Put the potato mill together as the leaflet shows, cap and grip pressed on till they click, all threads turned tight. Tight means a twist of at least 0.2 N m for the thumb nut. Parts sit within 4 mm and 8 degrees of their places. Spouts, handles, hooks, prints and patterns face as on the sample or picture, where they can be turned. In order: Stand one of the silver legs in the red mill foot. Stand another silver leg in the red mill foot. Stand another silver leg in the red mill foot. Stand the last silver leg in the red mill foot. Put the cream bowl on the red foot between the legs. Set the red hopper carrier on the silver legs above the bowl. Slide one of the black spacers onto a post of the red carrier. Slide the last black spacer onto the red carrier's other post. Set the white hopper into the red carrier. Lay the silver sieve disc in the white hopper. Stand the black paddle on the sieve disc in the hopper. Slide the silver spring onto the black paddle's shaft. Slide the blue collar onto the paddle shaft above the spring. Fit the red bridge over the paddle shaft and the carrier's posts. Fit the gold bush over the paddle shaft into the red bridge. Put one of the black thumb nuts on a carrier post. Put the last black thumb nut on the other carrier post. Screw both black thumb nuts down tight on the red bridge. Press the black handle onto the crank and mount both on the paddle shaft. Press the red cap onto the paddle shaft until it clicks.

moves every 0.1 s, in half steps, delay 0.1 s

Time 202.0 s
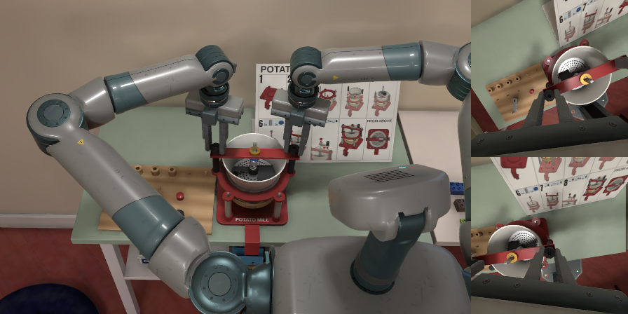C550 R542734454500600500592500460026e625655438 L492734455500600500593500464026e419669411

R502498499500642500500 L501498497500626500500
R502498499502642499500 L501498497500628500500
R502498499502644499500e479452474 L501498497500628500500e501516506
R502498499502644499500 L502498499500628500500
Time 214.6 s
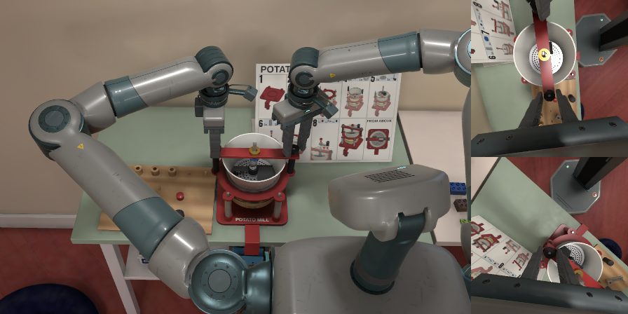C550 R542735454500600500420500440034e620641431 L492735455500600500512500401034e419674412

R501498497500356500500 L501498497500356500500e503482497
R501498497500356500500 L501498497500354500500
R502498499500356500500 L502496499500354500500
R501498497500356500500e510548522 L503496497500354500500e505480498
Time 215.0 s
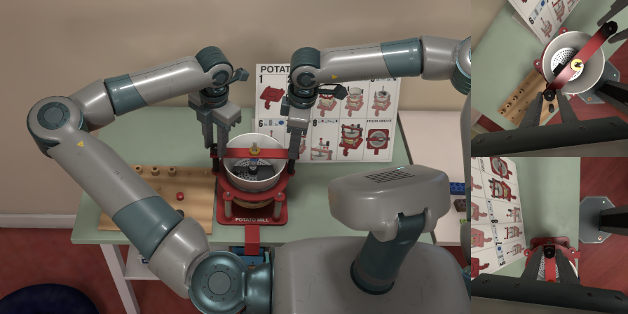C550 R542734454500600500491500400034e623650436 L492735455500600500582500442034e419671411

R503498497500356500500 L503498497500356500500
R503498497500356500500 L503498497500356500500
R501500497500354500500e506544517 L501498497500356500500e505482498
R502500499500354500500 L502498499500356500500
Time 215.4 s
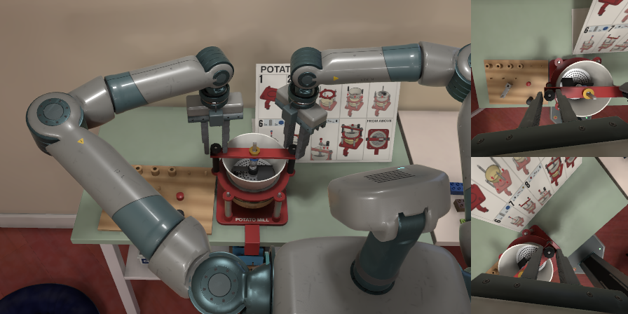C550 R542734454500600500568500427034e625657439 L492735455500600500598500522034e420668411

R502500499500356500500 L502496499500356500500
R501498497500360500500 L502498499500358500500e505480498
R501498497500376500500 L503496497500374500500
R503498497500398500500 L503498497500398500500
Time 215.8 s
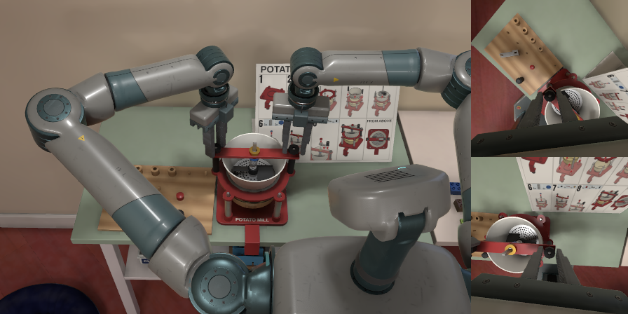C550 R542735454500600500600500500034e626664441 L492735455500600500550500587034e420664410

R504498498500434500500 L503498497502436499500
hold
hold
R501498497500498500497 L501496497500496500497
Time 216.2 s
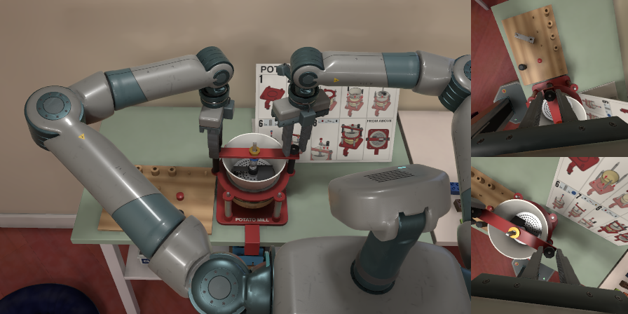C550 R542735454500600500593500536034e626668443 L492735455500600500516500599034e420662409

R501498497500500500496 L502496499500500500496
hold
R501500497500500500497 L502498499500500500497
hold
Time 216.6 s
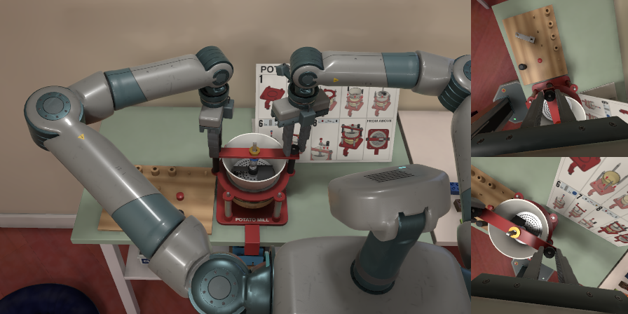C550 R542734454500600500593500537027e626668443 L492735455500600500515500599027e420662409

R501498497500500500497 L503498497500500500497
hold
hold
R504498498502504499500 L503498497501504502500
R504498498502526499500e498490496 L503498497500526500500
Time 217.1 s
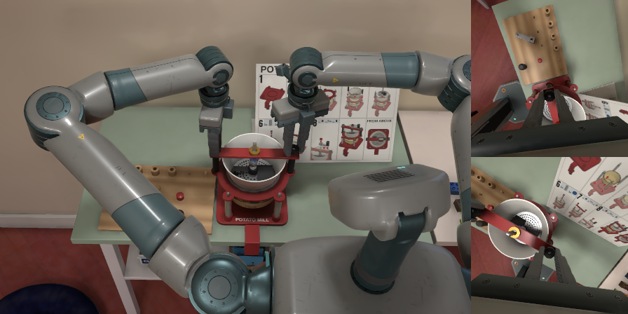C550 R542735454500600500593500537026e626668443 L492735455500600500515500599026e420663409

R504498498502556499496 L503498497500556500496
R501498497500592500509 L501498497500592500509e501512506
R501498497500618500500 L501498497500618500500
R501498497500634500500e495466489 L501498497500634500500
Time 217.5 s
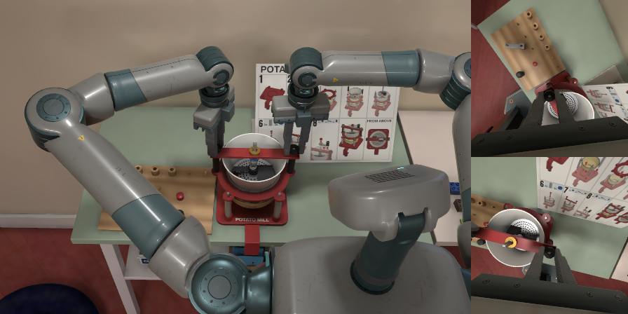C550 R542735454500600500600500502026e626666442 L492735455500600500548500587026e420664409

R501498497500642500500 L501498497500642500500
R503498497500644500500 L501498497501644502500e502518510
R504498498502644499500 L501498497501644502500
R504498498502644499500 L501498497501644502500
